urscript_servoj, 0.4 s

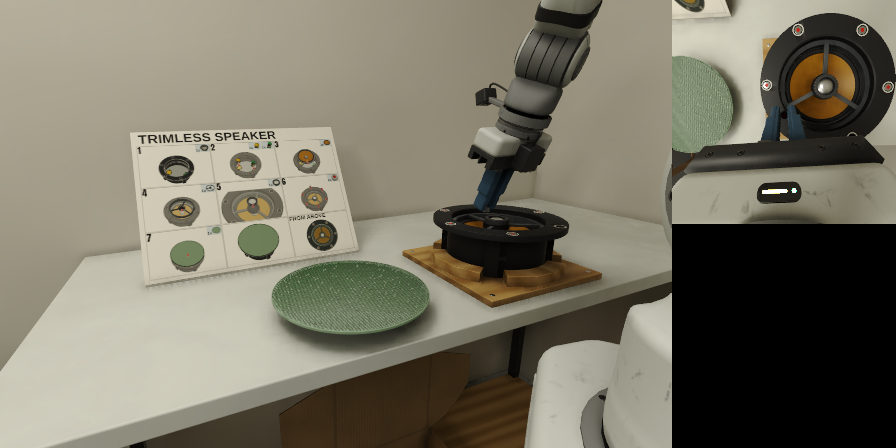R joints 68 13 131 34 22 -65, 272 -390 144, 31 -20 -93, -54 -84 0, 10. Torso joints 495. Camera 174 239 276, 51 -82 -27, -85 -52 -2
servoj([1.1783, 0.2191, 2.2862, 0.5996, 0.3820, -1.1361])
rq_move(231)
set_torso([0.495])

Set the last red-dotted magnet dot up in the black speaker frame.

servoj([1.4356, 0.2679, 2.1888, 0.6081, 0.5123, -1.3708])
rq_move(255)
